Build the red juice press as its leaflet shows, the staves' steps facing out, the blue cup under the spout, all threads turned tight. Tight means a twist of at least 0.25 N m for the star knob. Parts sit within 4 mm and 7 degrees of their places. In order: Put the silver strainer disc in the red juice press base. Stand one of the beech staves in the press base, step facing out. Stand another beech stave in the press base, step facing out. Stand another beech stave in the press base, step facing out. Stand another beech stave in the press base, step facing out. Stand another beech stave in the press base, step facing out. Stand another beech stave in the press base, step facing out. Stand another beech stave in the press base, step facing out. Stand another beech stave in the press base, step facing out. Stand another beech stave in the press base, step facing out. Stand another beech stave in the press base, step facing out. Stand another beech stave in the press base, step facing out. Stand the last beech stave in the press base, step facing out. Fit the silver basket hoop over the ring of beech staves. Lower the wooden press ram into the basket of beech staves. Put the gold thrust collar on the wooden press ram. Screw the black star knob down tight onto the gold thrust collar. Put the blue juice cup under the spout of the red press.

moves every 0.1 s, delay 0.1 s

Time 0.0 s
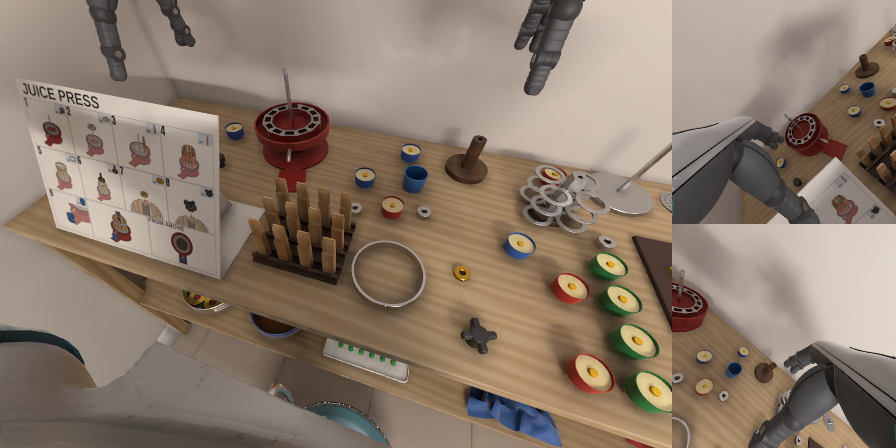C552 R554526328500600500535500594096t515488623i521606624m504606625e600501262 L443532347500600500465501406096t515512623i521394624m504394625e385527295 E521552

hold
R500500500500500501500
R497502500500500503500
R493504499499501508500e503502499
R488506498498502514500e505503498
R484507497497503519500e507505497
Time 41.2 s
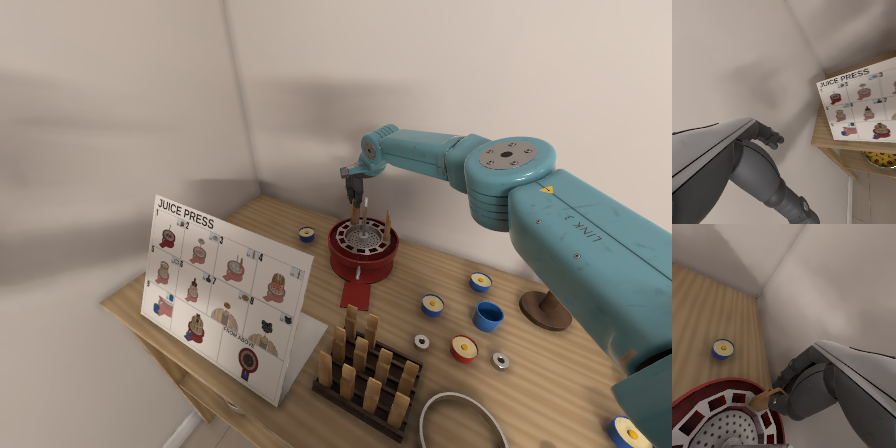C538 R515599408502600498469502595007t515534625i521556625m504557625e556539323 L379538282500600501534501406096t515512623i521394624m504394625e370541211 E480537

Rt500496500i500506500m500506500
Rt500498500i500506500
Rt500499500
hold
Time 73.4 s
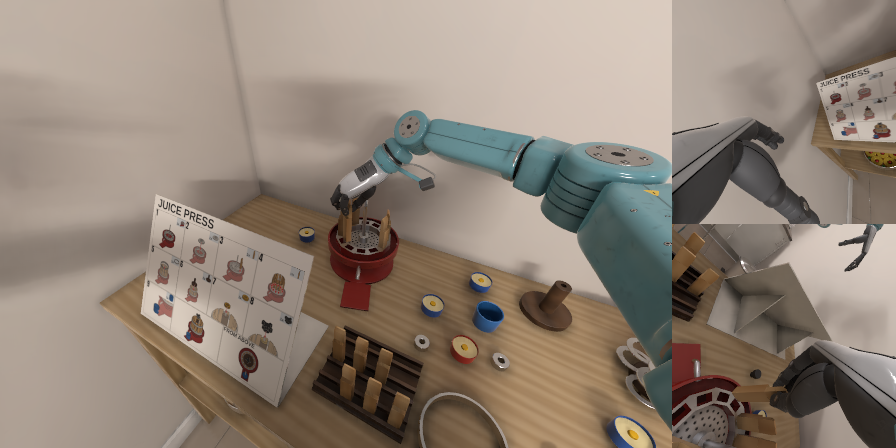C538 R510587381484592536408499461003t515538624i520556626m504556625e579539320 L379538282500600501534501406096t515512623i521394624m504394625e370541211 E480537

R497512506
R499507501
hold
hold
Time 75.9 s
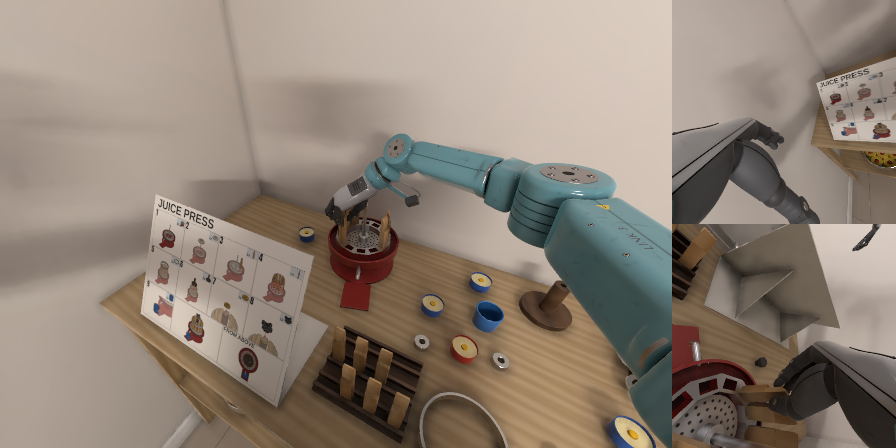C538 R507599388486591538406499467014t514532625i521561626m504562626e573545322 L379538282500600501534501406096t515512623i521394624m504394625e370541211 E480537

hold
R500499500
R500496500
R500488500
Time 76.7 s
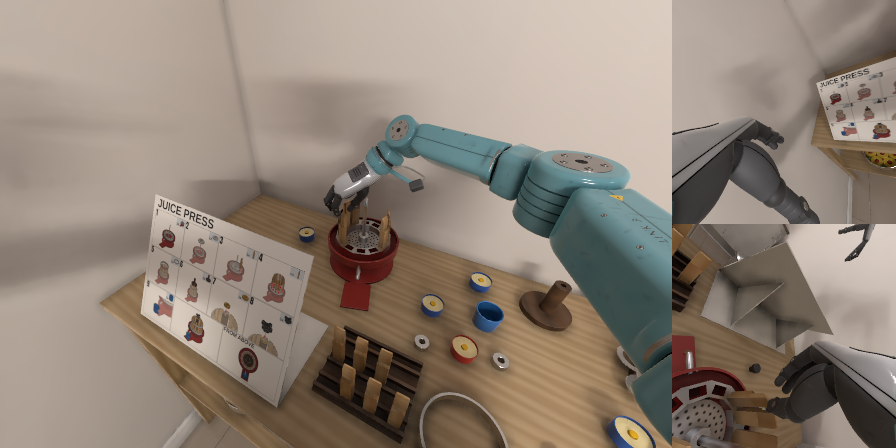C538 R507590386485592536407499464018t515530625i521564626m504563626e574541322 L379538282500600501534501406096t515512623i521394624m504394625e370541211 E480537

R501490441493486496500e528488492
R501499432493485495500e530495490
R501501430492485495500e523496492
R500502430492485495500e518496493
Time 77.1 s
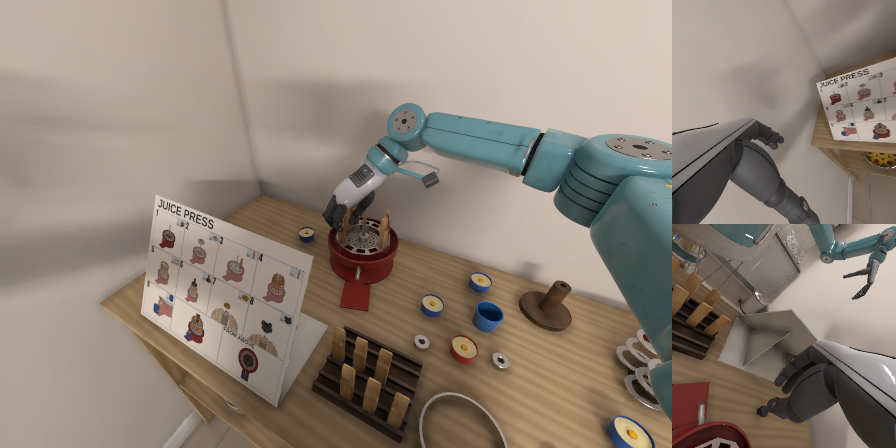C538 R507583359485596522417500444019t515530625i521564626m504563626e584535319 L379538282500600501534501406096t515512623i521394624m504394625e370541211 E480537

R500503431493484495500e514497494
R500510431493484494500e509500496
R500518433493484493500e503504499
R500527436493484493500e497507502
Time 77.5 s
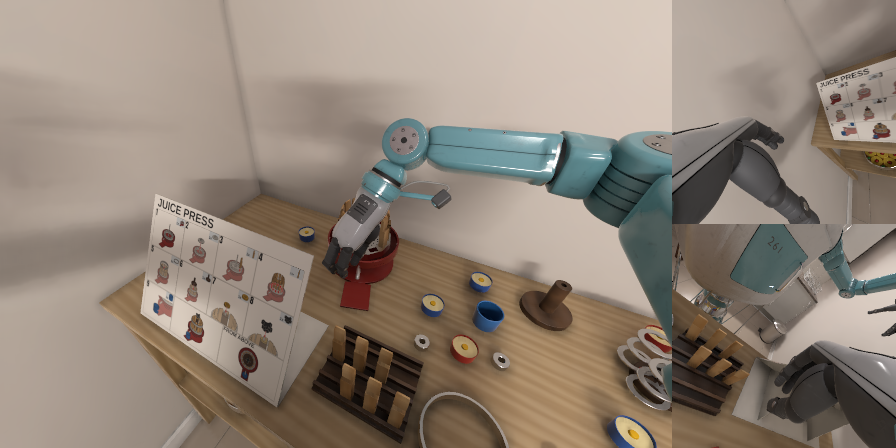C538 R508586330489599510432500427019t515530625i521564626m504563626e590534316 L379537282500600501534501406096t515512623i521394624m504394625e370541211 E480537

R499535441494485493500e490511505
R499535449495487494500e487512506
R500532459496489495500e486512506
R500525474497493497500
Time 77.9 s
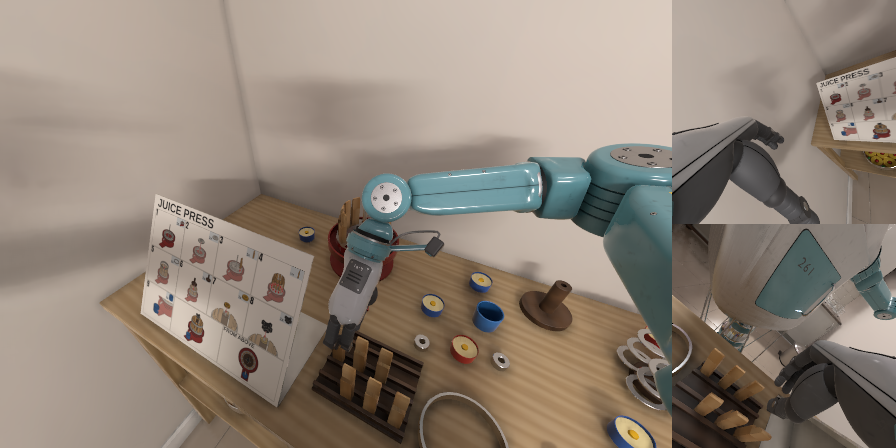C538 R508600306498600502449500414019t515530625i521564626m504563626e588538317 L379537282500600501534501406096t515512623i521394624m504394625e370541211 E480537

R500517488499496498500
R500509496
hold
R500501500
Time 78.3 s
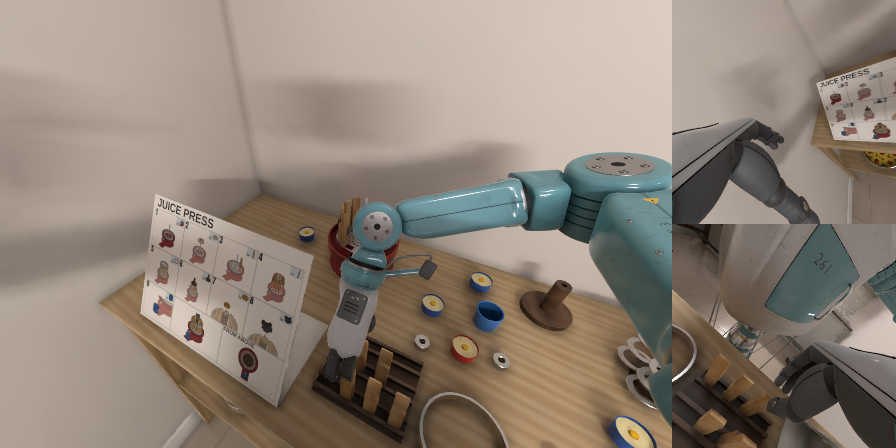C538 R508606301500600500453500412019t515530625i521564626m504563626e584541319 L379537282500600501534501406096t515512623i521394624m504394625e370541211 E480537

hold
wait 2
R500510500
R500520500t500506500i500495500m500497500
R500522500499500500500t500508500i500493500m500494500
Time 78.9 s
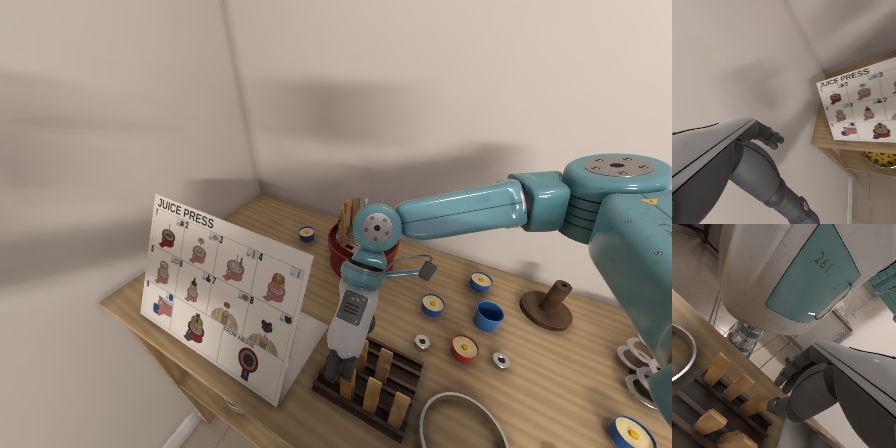C538 R508607301500600500453500412019t515530625i521564626m504563626e584542319 L379537282500600501534501406096t515512623i521394624m504394625e370541211 E480537

R500517500
R500510500t500507499i500493499m500494499
Ri500493499m500494499
Rt500503499i500497499m500499499
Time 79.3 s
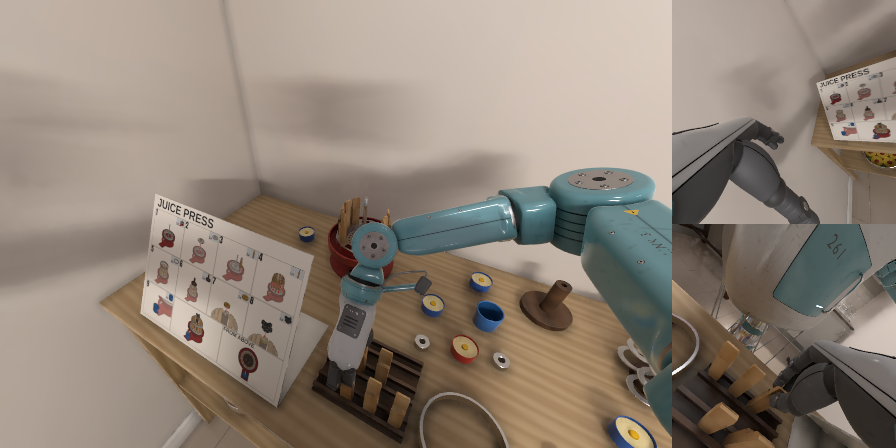C538 R508615301500600499453499412006t515537625i521557626m504558626e583546319 L379537282500600501534501406096t515512623i521394624m504394625e370541211 E480537

Rt501508497i500496498m500499499
Rt501513496i499495498m500499499
Rt502513496i499493498m500497499
Ri499493497
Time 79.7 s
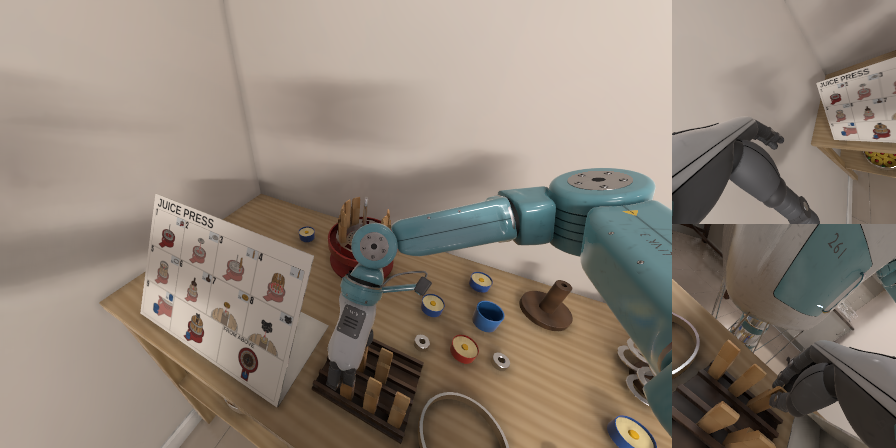C538 R508615301500600499453500412004t515538625i521556626m504557625e583546319 L379537282500600501534501406096t515512623i521394624m504394625e370541211 E480537

R499495500t501511496i500492497m500496498
R499487500
R500471500501503501500e506483498
R500453500500507500500e512474496
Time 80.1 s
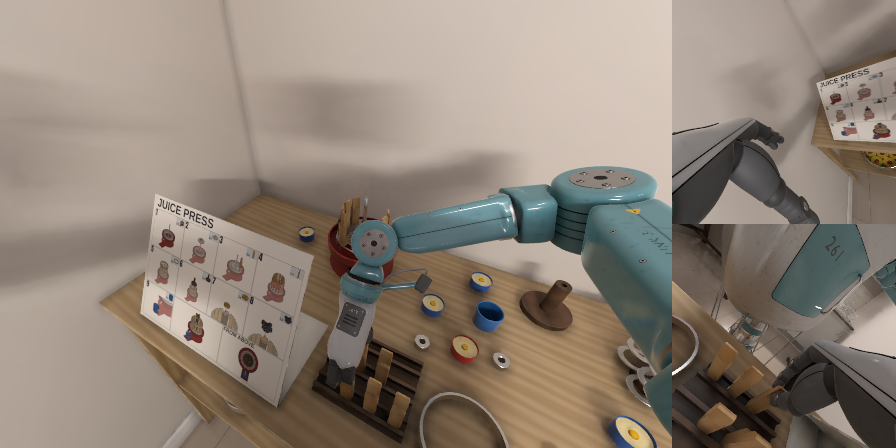C538 R508612301500600500453500412003t515538624i521556626m504557625e584545319 L379537282500600501534501406096t515512623i521394624m504394625e370541211 E480537

R501441502500515500500e518470492
R502436505500525500500e525471487
R506441517500532500500e531474482
R511451535499535500500e530481480
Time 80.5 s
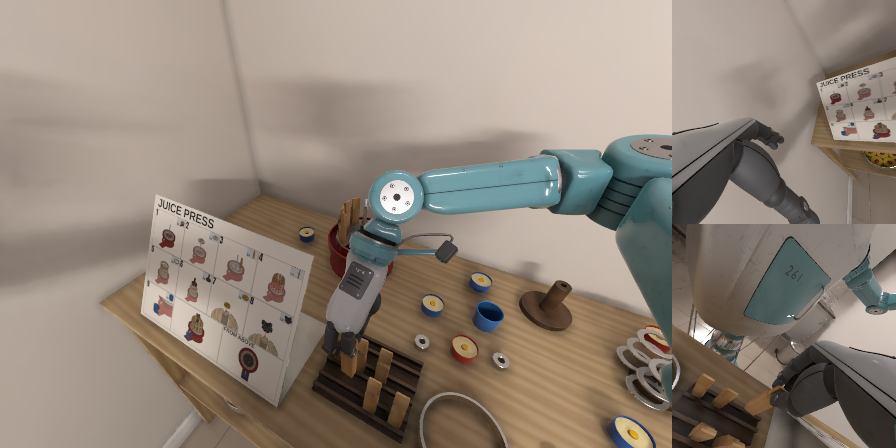C538 R508589302500600501435500424003t515538624i522556626m504557625e592533315 L379537282500600501534501406096t515512623i521394624m504394625e370541211 E480537

R515461549499536500500e525487482
R517469556500535500500e519491485
R517472559500534500500e512491489
R517472559500533500500e508492492
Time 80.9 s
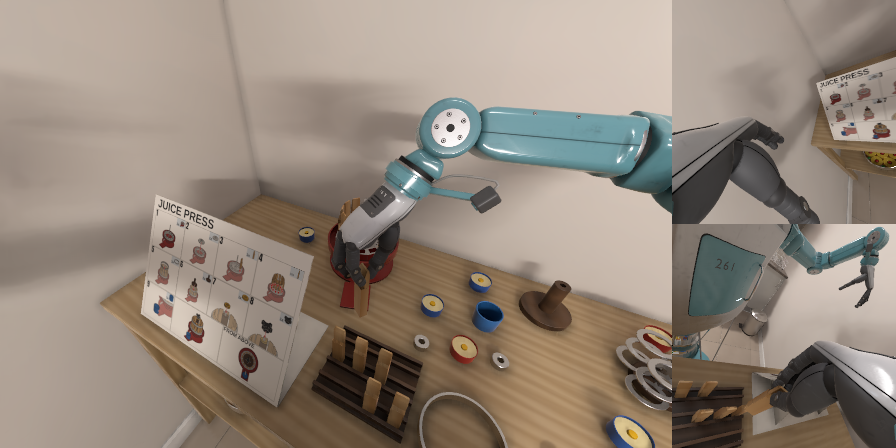C538 R514572321500600500406500466003t515538624i522556626m504557625e602527308 L379538282500600501534501406096t515512623i521394624m504394625e370541211 E480537

R518474559501533500500e503490495
R519479561501534500500
R519486563501535500500
R519493564500535499500
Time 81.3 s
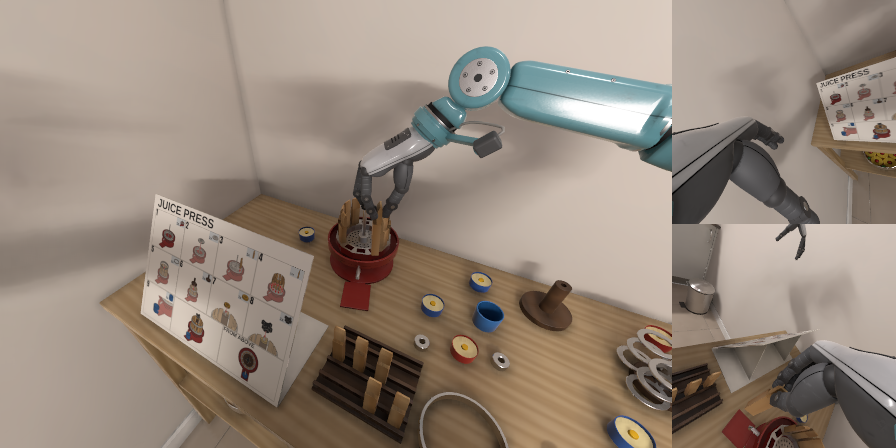C538 R521561346499600500401499515003t515538624i522556626m504557625e604523305 L379537282500600501534501406096t515512623i521394624m504394625e370541211 E480537

R519501564501535499500
R519508564501535499500e484494509
R519513564501534499500e479493511
R518515564501534499500
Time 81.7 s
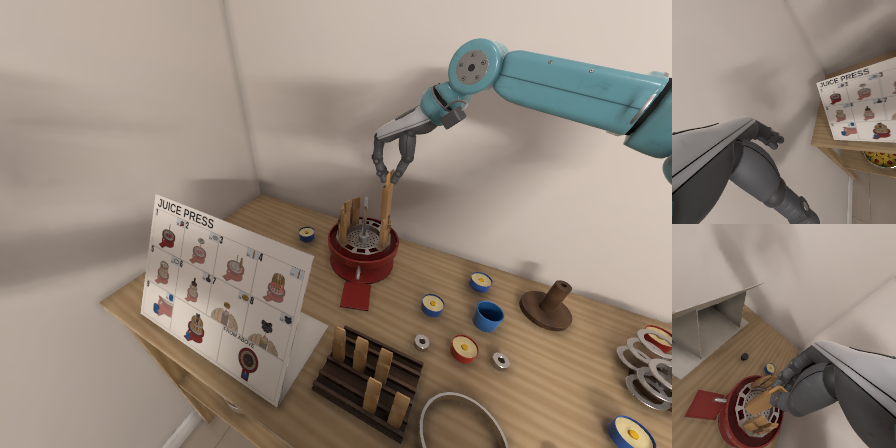C538 R530560373499600499422500562003t515538624i522556626m504557625e599521308 L379537282500600501534501406096t515512623i521394624m504394625e370541211 E480537

R515520563501535499500
R511525561501536499500
R497532550501538499500
R477541533501539499500
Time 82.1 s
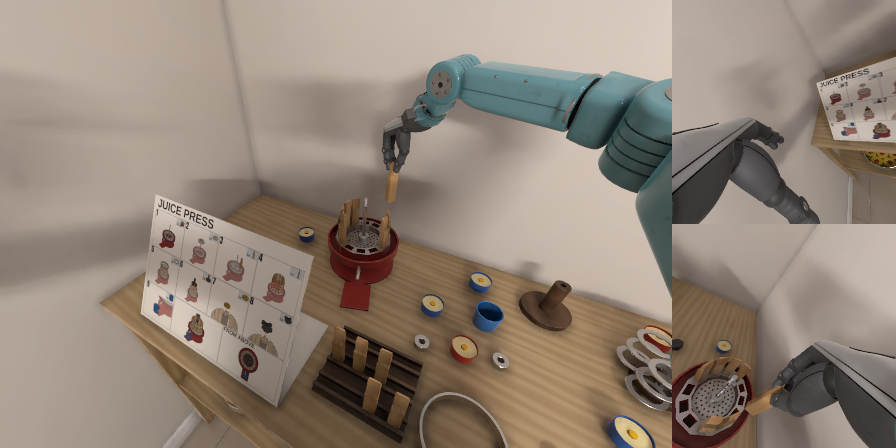C538 R537568399499600499463501593003t515538624i522556626m504557625e584521316 L379538282500600501534501406096t515512623i521394624m504394625e370541211 E480537

R465545517502534499500e441513514
R465544507502526498500
R475536502501516499500
R488526500501508500500
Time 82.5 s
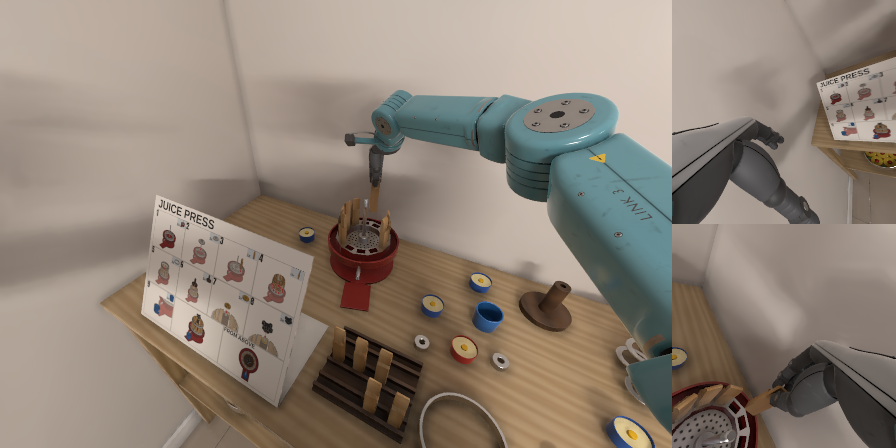C538 R526585409500600500511500599003t515538624i522556626m504557625e561528322 L379538282500600501534501406096t515512623i521394624m504394625e370541211 E480537

R497514500
R498507499
hold
hold
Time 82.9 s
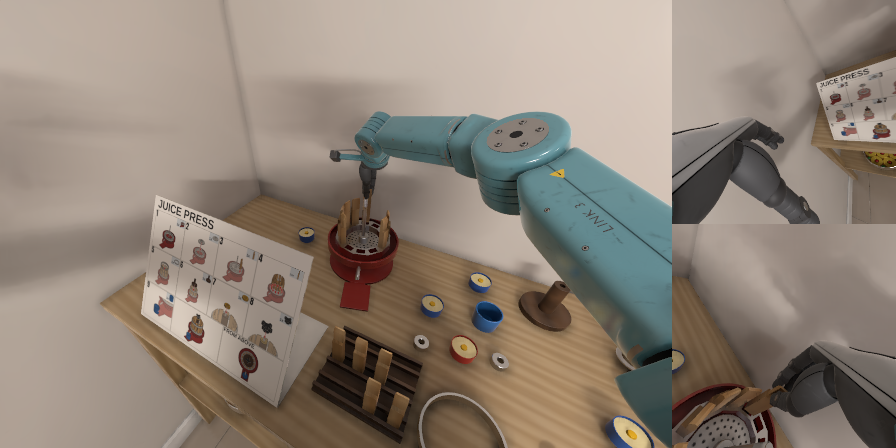C538 R523592409500600501518500598003t515538624i522556626m504557625e556532323 L379538282500600501534501406096t515512623i521394624m504394625e370541211 E480537

hold
hold
R500501500500501499500
R500501499502503499500
R499502499503503499500
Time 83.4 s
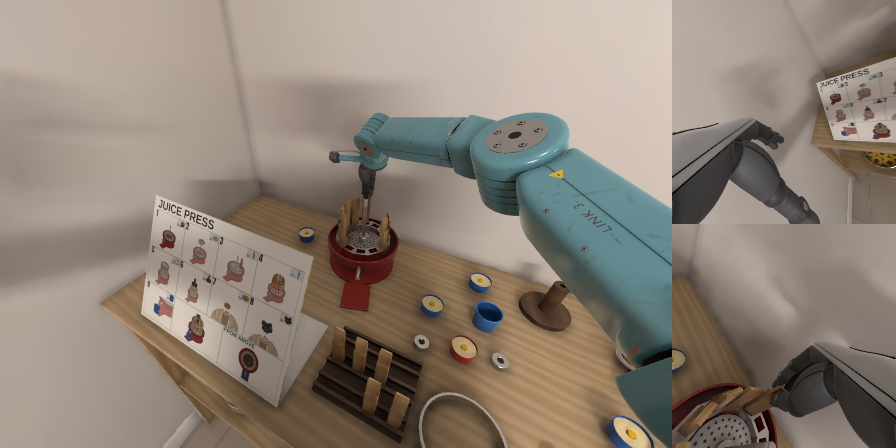C538 R523593409500600501518499598003t515538624i522556626m504557625e556532323 L379538282500600501534501406096t515512623i521394624m504394625e370541211 E480537

R500503500502502500500
R499505500
R500506500
R500506500
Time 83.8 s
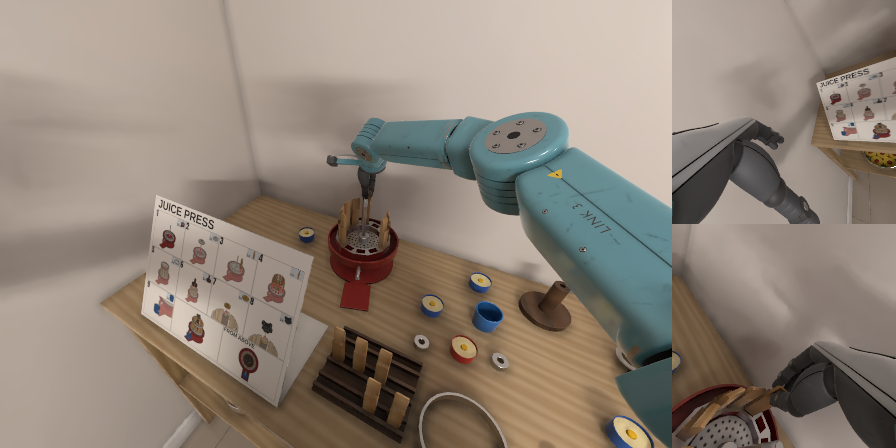C538 R522594409501600503521497598003t515538624i522556626m504557625e556532323 L379538282500600501534501406096t515512623i521394624m504394625e370541211 E480537

R501506500
R500506500
R500506500t502510497i499492497
R500506500t501505499i499496499m500498500
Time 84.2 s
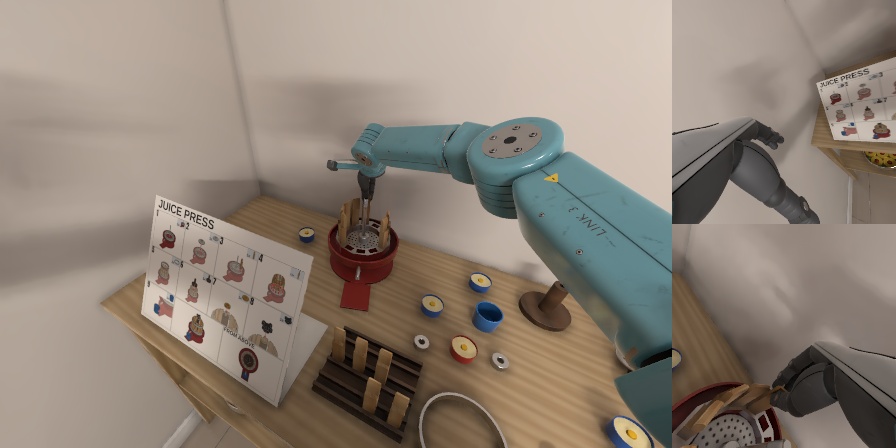C538 R523597409501600503521497598003t515538624i522556626m504557625e556533323 L379538282500600501534501406096t515512623i521394624m504394625e370541211 E480537

R500506500t500499500i500501500m500501500
R500505500
Rt500499500i500502500m500502500
Rt500498500i500502500m500503500
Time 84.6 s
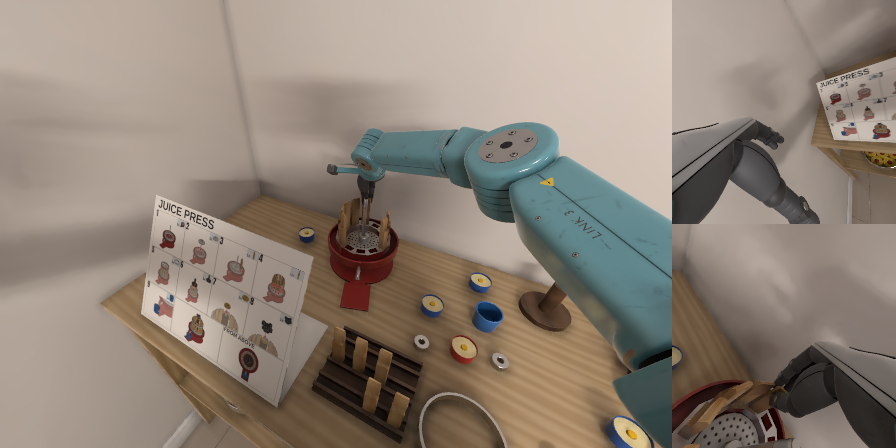C538 R523599409501600503521497598006t515536625i521557626m504558625e556535323 L379538282500600501534501406096t515512623i521394624m504394625e370541211 E480537

Rt500497500i500504500m500504500
Rt500494500i500505500m500505500
Rm500503500
hold
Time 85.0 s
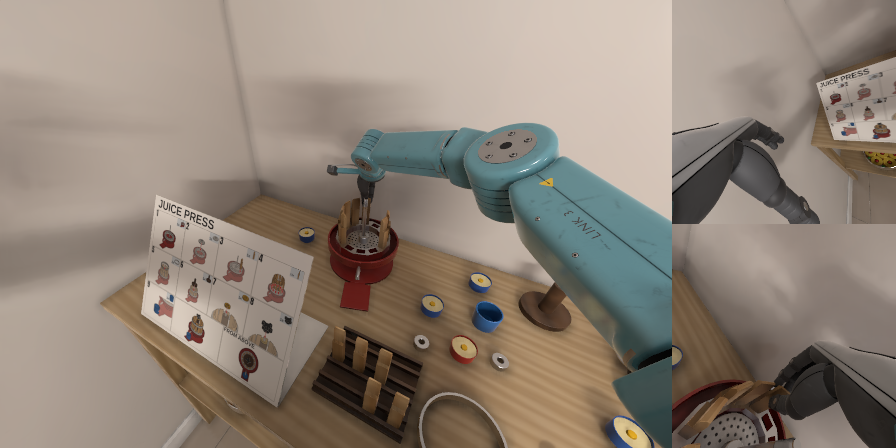C538 R522599409501600503521497598013t515533625i521561626m504562625e556535323 L379538282500600501534501406096t515512623i521394624m504394625e370541211 E480537

hold
hold
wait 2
R500498500
R500496500
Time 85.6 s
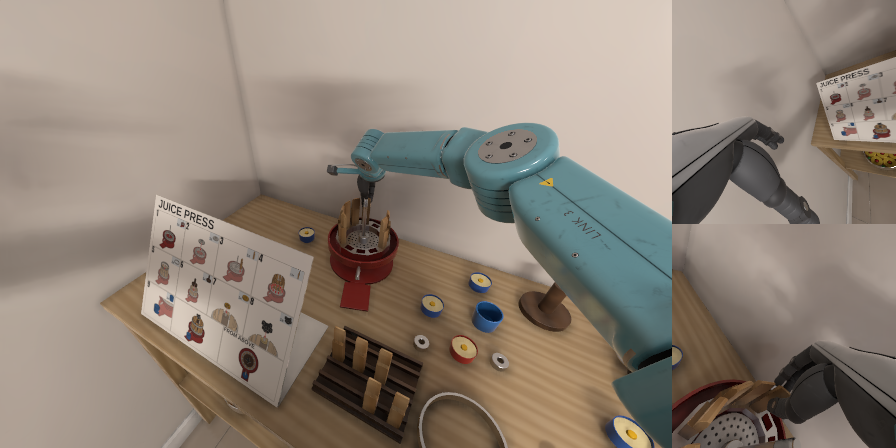C538 R523599409501600503521497598018t515530625i521563626m504563625e556535323 L379538282500600501534501406096t515512623i521394624m504394625e370541211 E480537

R500489500
R500480499500498500500
R500464498500488501500
R500454495499476502500
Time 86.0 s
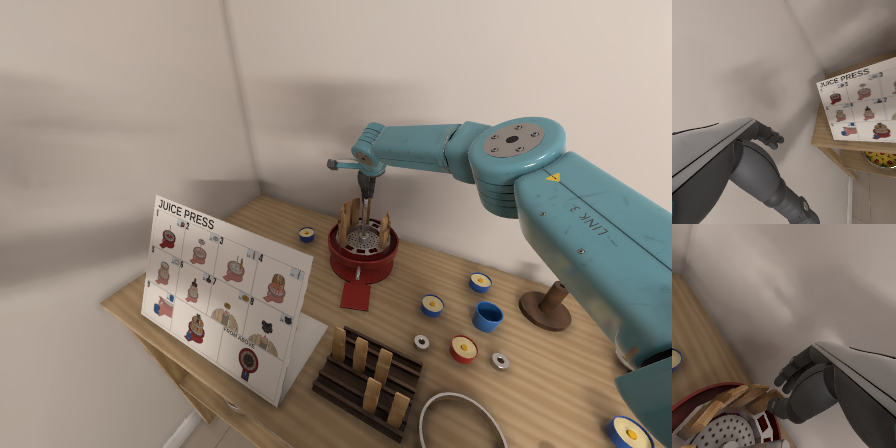C538 R523595409501600503520497598018t515530625i521563626m504563625e557532323 L379538282500600501534501406096t515512623i521394624m504394625e370541211 E480537

R500462478499467502500
R499478458499462503500
R498491443498460503500
R498497437498459503500
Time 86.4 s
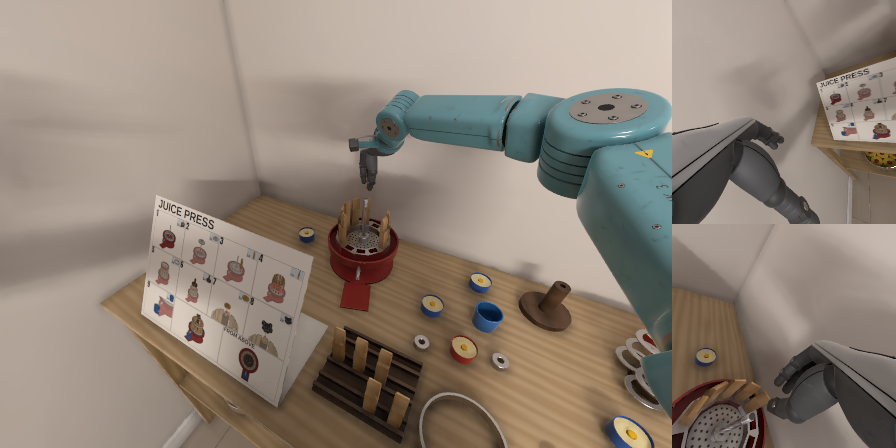C538 R522580400497600502477497597018t515530625i521563626m504564625e576524319 L379538282500600501534501406096t515512623i521394624m504394625e370541211 E480537

R497500434497459503500
R497501434497459502500e536509482
R497501434496459502500
R497501434495459501500
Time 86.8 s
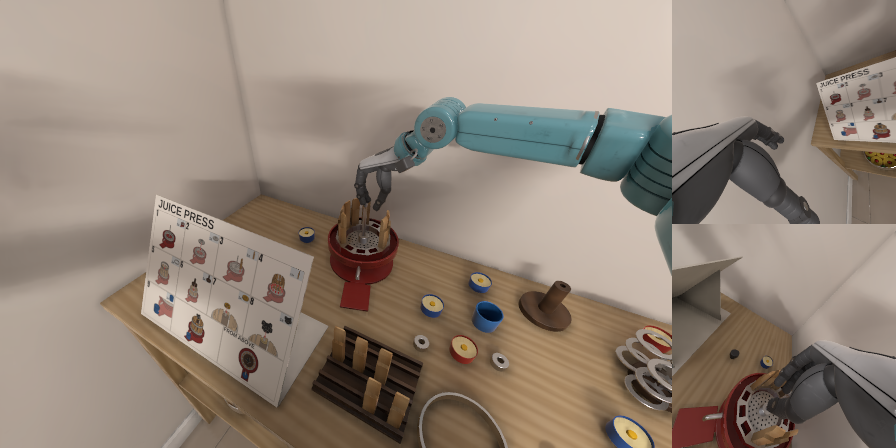C538 R521578373494600497427497568018t515530625i521563626m504564625e597527311 L379538282500600501534501406096t515512623i521394624m504394625e370541211 E480537

R497502435495458501500
R496505434496458500500
R496510435496458500500e500506501
R496516436495457499500e494505505
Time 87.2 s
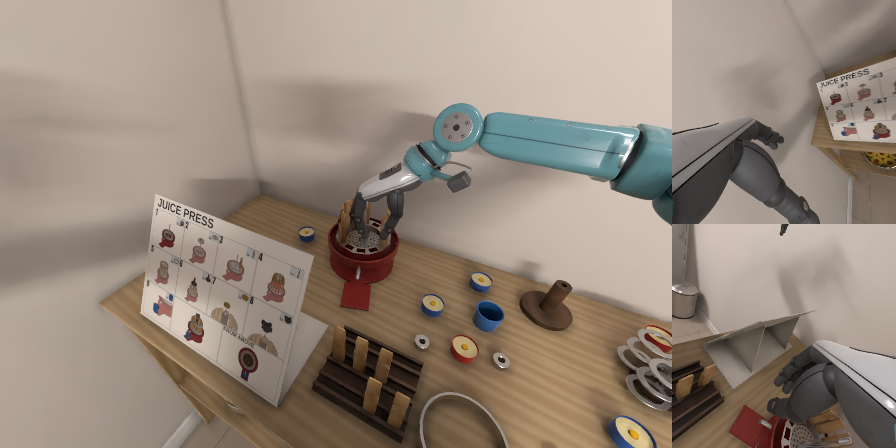C538 R520578345497599490401498514018t515530625i521563626m504564625e604531308 L379537282500600501534501406096t515512623i521394624m504394625e370541211 E480537

R496524438495457498500e487508510
R496530440495457497500e483511513
R496534443496458497500e476512516
R496537446497460498500e472515517
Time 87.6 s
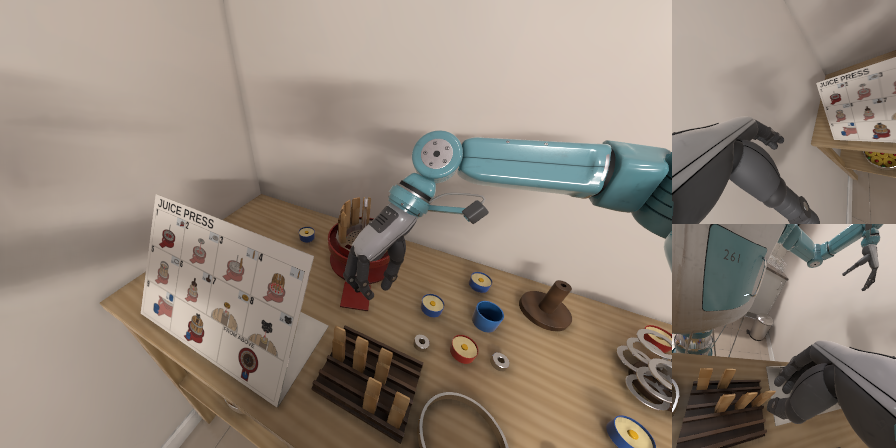C538 R519587319507599486411500454018t515530625i521563626m504564625e600535311 L379537282500600501534501406096t515512623i521394624m504394625e370541211 E480537

R497535453497465498500e470514516
R498530462498471498500
R499522476499481499500
R500516488500491499500
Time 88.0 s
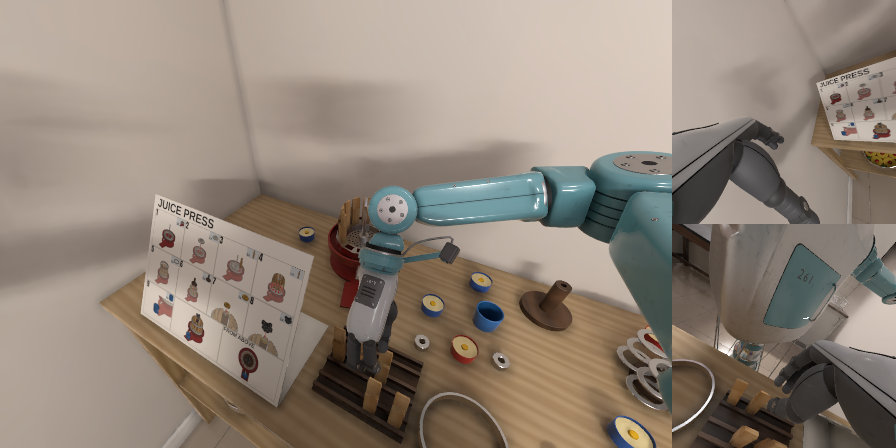C538 R518602299517598489446500416018t515530625i521563626m504564625e588540317 L379537282500600501534501406096t515512623i521394624m504394625e370541211 E480537

R500508496
R499503499
hold
R500500501
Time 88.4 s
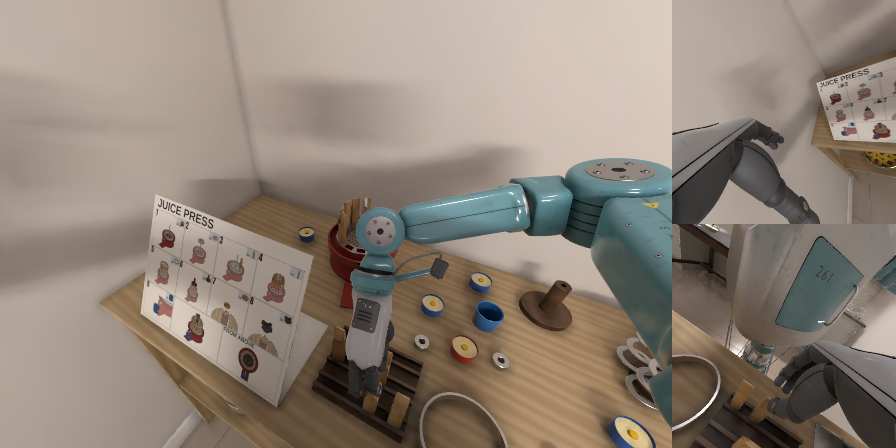C538 R518606296518598491453500412018t515530625i521563626m504564625e585542318 L379537282500600501534501406096t515512623i521394624m504394625e370541211 E480537

hold
hold
hold
R500510500
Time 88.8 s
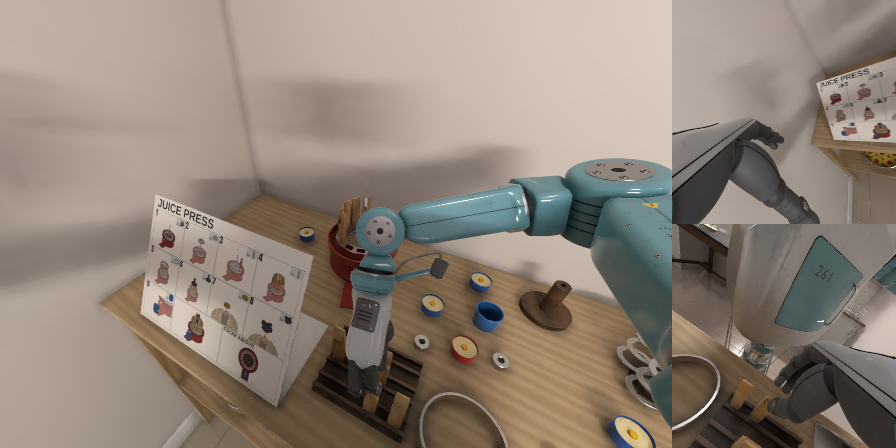C538 R518606296518598491453500412018t515530625i521563626m504564625e586542318 L379537282500600501534501406096t515512623i521394624m504394625e370541211 E480537

R500520500t501504500i500496500m500497500
R500523500t501507500i500493500m500495500
R500518500m500495500
R500510499t500506500i500493500m500495500
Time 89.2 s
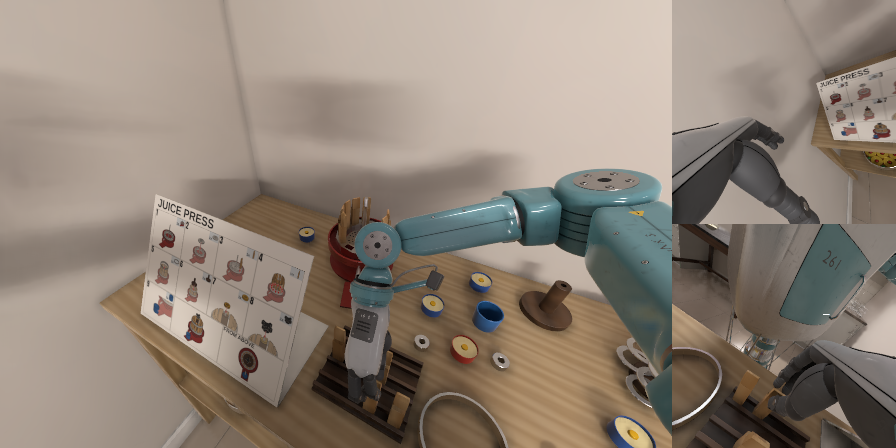C538 R518612296518598491453500412013t515533625i521560626m504561625e585546318 L379537282500600501534501406096t515512623i521394624m504394625e370541211 E480537

Rt500505500i500493500m500495500
Rt500500499i500498499m500494499
Rt500505498i499496498m500499499
R500501501499500500500t501510497i499494497m500499499
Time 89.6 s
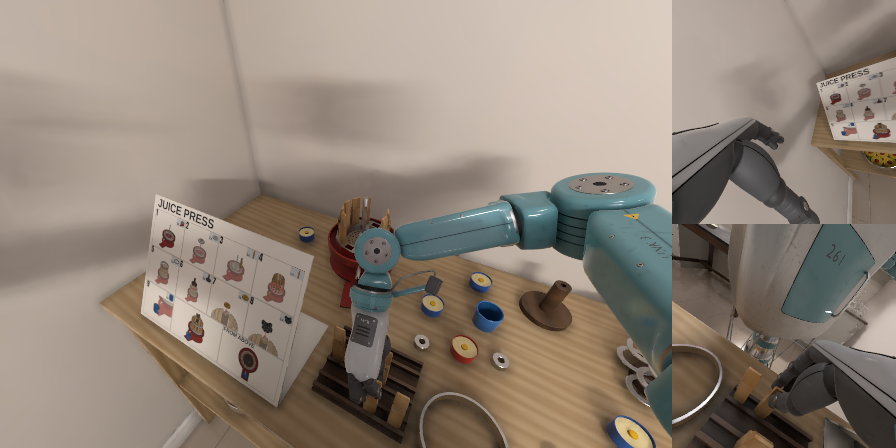C538 R518615296518598491453500412005t515535625i522555626m504555626e584547318 L379537282500600501534501406096t515512623i521394624m504394625e370541211 E480537

Rt501514496i499492497
R500500500m501498499
R500495500
R500486500m500497498
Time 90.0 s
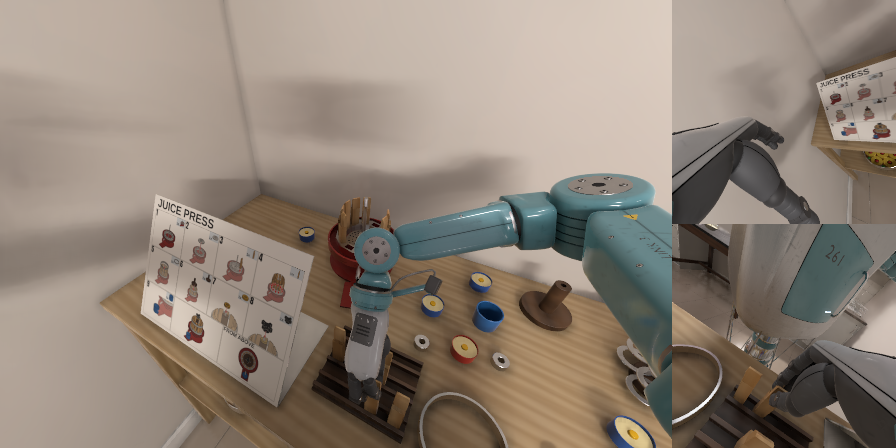C538 R518615296518598490453500412004t515537625i521555626m504557625e584547318 L379537282500600501534501406096t515512623i521394624m504394625e370541211 E480537

R500471500500504500500e509483498
R500454500500511500500e515474495
R501444502500522500500
R502444504500534500500
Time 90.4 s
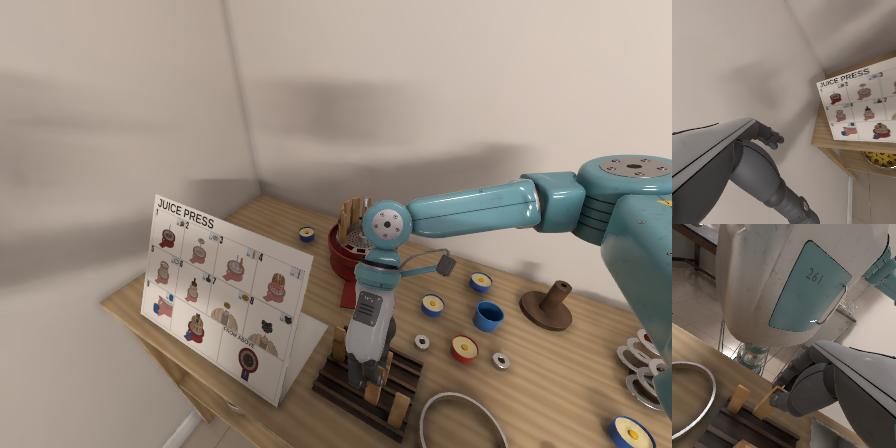C538 R518600296517598488443500418004t515537625i521555626m504557625e588541317 L379537282500600501534501406096t515512623i521394624m504394625e370541211 E480537

R505453511500543500500
R509466523500546500500
R514480536499546500500e539494469
R517491546499546500500
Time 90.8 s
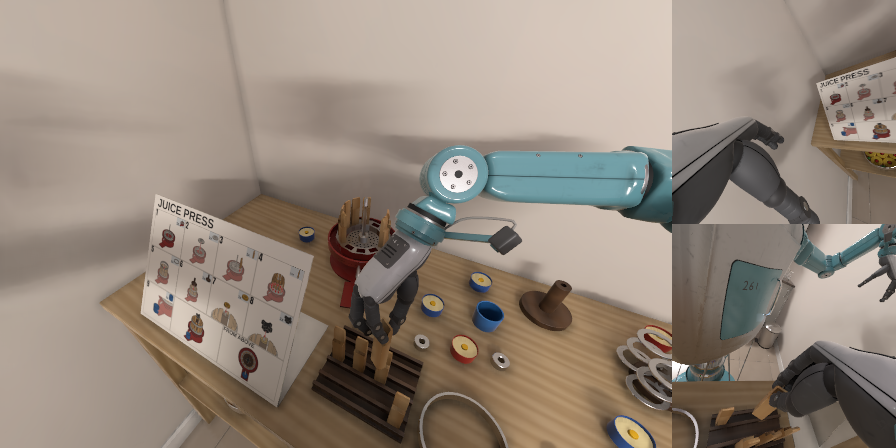C538 R520582303507598481406500466004t515537625i521555626m504557625e605534307 L379537282500600501534501406096t515512623i521394624m504394625e370541211 E480537

R519497552500546500500
R520500553500546500500
R520500554500546500500
R519500557501546500500
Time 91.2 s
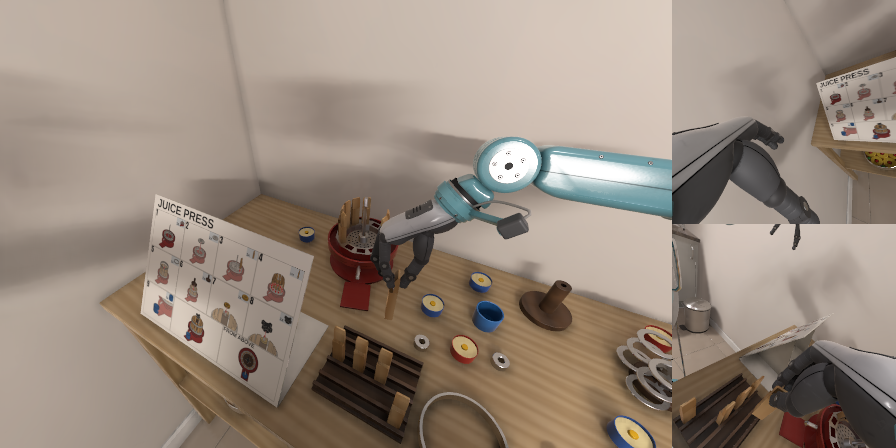C538 R528581324493598480405500533004t515537625i521555626m504557625e617535295 L379537282500600501534501406096t515512623i521394624m504394625e370541211 E480537

R519501559502545500500
R519502562502544500500e496496506
R518503563502542499500e490494512
R516504564503539499500e483493519
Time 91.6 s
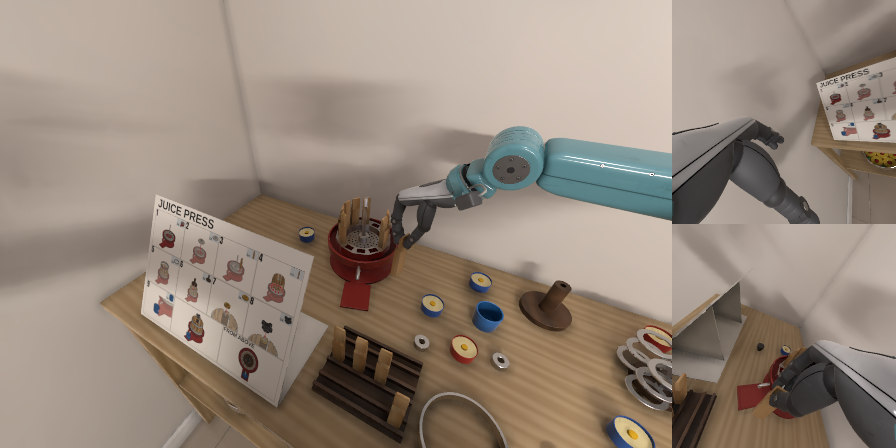C538 R535581350482598489445499583004t515537625i521555626m504557625e618535293 L379538282500600501534501406096t515512623i521394624m504394625e370541211 E480537

R515505565504537498500e478493524
R514505565504536497500e472492528
R512505564504537497500
R510506562503540497500
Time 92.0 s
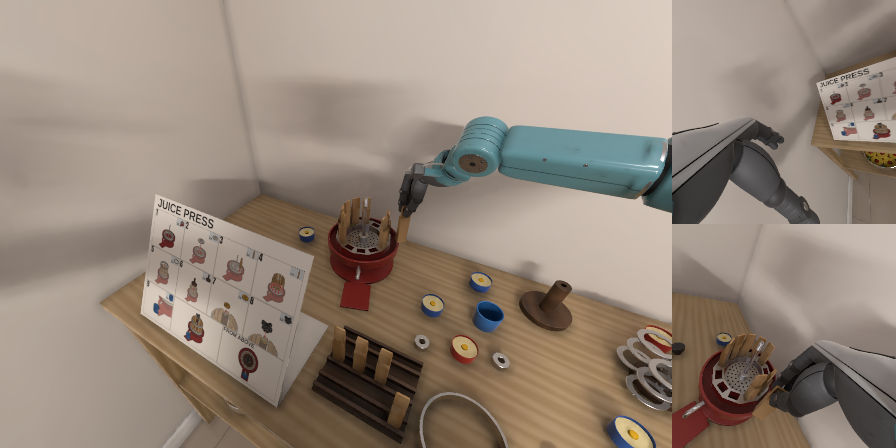C538 R541583374482598501489497599004t515537625i521555626m504557625e610532303 L379537282500600501534501406096t515512623i521394624m504394625e370541211 E480537

R504506553502543498500
R495505539501544500500e440497532
R487505523500545501500e437498526
R481504510499546502500e435503520
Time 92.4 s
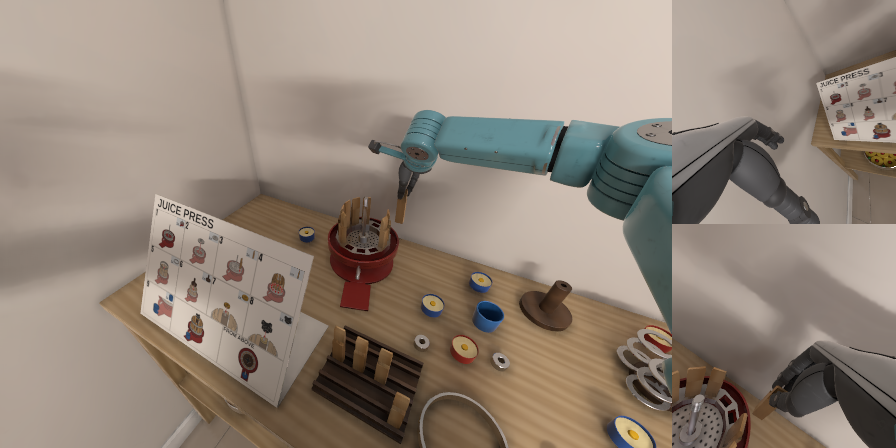C538 R543585398488598513555495583004t515537625i521555626m504557625e589530316 L379537282500600501534501406096t515512623i521394624m504394625e370541211 E480537

R478506502500542503500e437508515
R480510498500536503500e443509509
R486513497500525502500
R492515498500512501500
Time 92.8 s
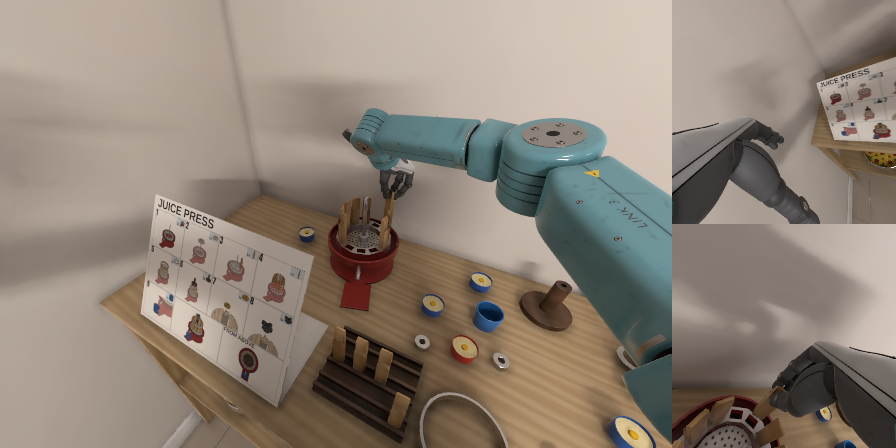C538 R537587400492598518590499545004t515537625i521555626m504557625e564533322 L379537282500600501534501406096t515512623i521394624m504394625e370541211 E480537

R497512500501504500500
R500506500
R500502500
hold
